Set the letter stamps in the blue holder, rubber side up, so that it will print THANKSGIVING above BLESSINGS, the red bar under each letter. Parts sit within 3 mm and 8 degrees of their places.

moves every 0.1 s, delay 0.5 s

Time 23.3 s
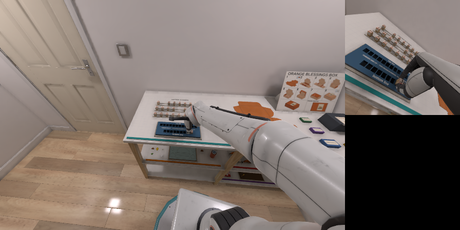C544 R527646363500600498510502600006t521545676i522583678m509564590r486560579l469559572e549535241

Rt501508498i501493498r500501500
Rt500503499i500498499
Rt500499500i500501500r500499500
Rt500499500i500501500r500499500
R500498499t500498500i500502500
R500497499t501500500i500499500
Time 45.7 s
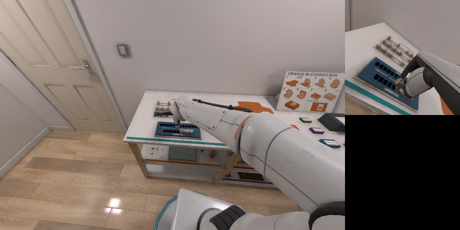C544 R511639366500600501508499600006t521546676i523583678m509564590r486560579l469560572e549534244

hold
R501500500
hold
hold
hold
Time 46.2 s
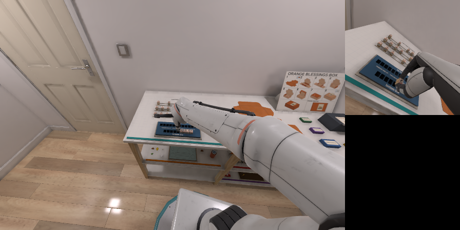C544 R511640364500600500508500600006t521546676i523583678m509564590r486560579l469560572e550535243

R500505500500501500500
R500510501499502499500
R501513501
R501511500
R501508499
R501507499
R501508500
R501509500
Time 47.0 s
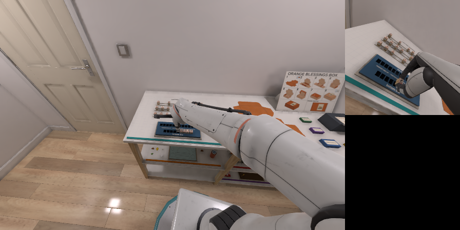C544 R511642364501600499510500600006t521546676i523583678m509564590r486560579l469560572e549534245

hold
R500501499
hold
hold
hold
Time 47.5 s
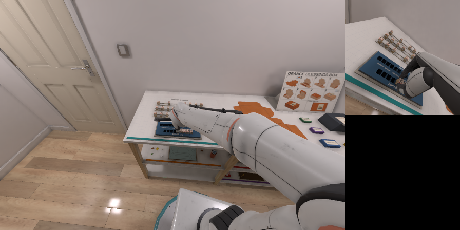C544 R511648364501600499510501599006t521546676i523583678m509564590r486560579l469560572e548534248

R501499500t501506499i501494499
Rt500501500i500499500
Rt500499500i500501500
Rt500499500i500502500
R501499499t500498500
